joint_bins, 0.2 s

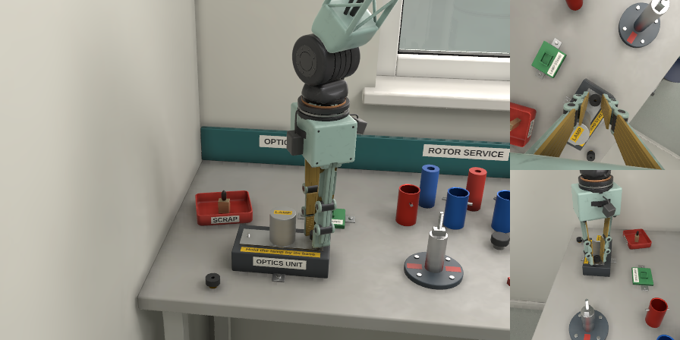R joints 45 47 99 0 34 -69, 601 -567 77, 0 0 -100, -41 91 0, 33. Torso joints 164. Base. Camera 572 499 745, 12 -88 -46, -99 -14 0

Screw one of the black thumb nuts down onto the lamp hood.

128 128 128 128 128 66 47 128 128 128 128
